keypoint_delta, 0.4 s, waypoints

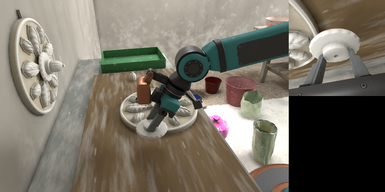R 8 394 509, -50 87 -2, 2 -1 -100, 46. Camera 488, -2 50 86, 100 4 0

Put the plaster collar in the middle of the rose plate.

R529481660515500519488501541
